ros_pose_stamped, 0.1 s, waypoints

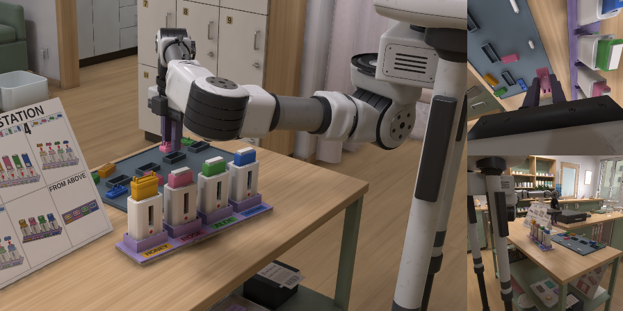R 683 16 154, 1 0 -100, -94 35 -1, 21. Base. Camera 18 1185 702, 37 -84 -39, -91 -42 5
pose: {position: {x: 0.6830, y: 0.0157, z: 0.1541}, orientation: {x: -0.572, y: 0.821, z: -0.002, w: 0.004}}
gripper: {position: 0.0210}
base: {forward: 0.0000, left: 0.0000, turn_left: 0.000}

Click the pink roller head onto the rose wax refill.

pose: {position: {x: 0.6171, y: 0.0559, z: 0.1830}, orientation: {x: -0.569, y: 0.823, z: 0.001, w: 0.002}}
gripper: {position: 0.0000}
base: {forward: 0.0000, left: 0.0001, turn_left: 0.000}
